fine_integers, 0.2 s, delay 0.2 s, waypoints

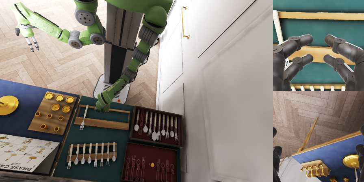R 188 -620 260, 8 -30 -95, 49 84 -23, 126, tips 18 -74 147, 18 74 147, -18 74 147, -18 -74 147. L 491 20 124, 0 -10 -100, -11 99 -10, 17, tips 19 17 147, 18 -17 146, -18 -16 146, -18 17 146. Base. Camera 767 127 1100, -46 11 -88, -20 95 22
18799,-62021,25987,7287,28703,-4122,12610,1844,-7384,14667,1842,7367,14673,-1842,7367,14673,-1842,-7366,14673,49105,2050,12354,1779,-31256,1553,1716,1859,1653,14659,1842,-1664,14600,-1842,-1640,14619,-1842,1674,14629,0,0,0

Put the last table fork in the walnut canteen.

18806,-61963,26012,7050,28748,-4138,12610,1844,-7381,14669,1842,7362,14674,-1842,7362,14675,-1842,-7362,14674,49890,-6652,8022,1928,-31327,1083,1713,1859,1596,14656,1842,-1674,14596,-1842,-1613,14614,-1842,1685,14625,-14,-53,-10
